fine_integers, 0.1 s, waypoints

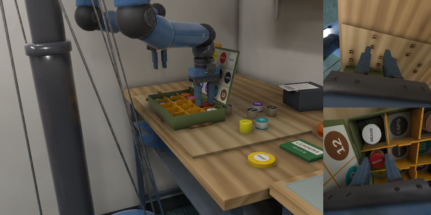R 353 -30 60, 0 0 -100, -100 -2 0, 35. L 309 325 136, 0 0 -100, 100 6 0, 29. Base. Camera -80 -958 376, 27 91 -31, 95 -31 -6
35309,-3033,5997,-22405,22000,-15,3451,30923,32456,13556,21542,22867,-4,2937,0,0,0

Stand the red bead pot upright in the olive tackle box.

35279,-3037,5968,-22372,22053,-45,3283,30885,32414,13581,21503,22841,-63,2937,39,29,2
